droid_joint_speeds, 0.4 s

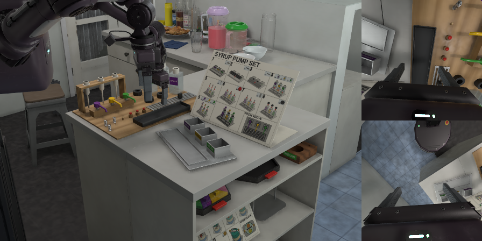R joints 134 46 -118 123 -79 28 161, 402 -189 349, 0 0 -100, 0 100 0, 110. L joints 91 51 -119 83 -62 4 153, 510 338 97, 0 0 -100, -50 87 0, 90. Torso joints 817. Base. Camera 274 -1307 783, 18 88 -43, 98 -21 -1

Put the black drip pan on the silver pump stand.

[0.00, 0.00, 0.00, 0.00, 0.00, 0.00, 0.00, 0.00, -0.23, -0.09, 0.00, -0.18, 0.19, -0.04, -0.05, 0.18, 0.000, 0.000, 0.000, 0.000]
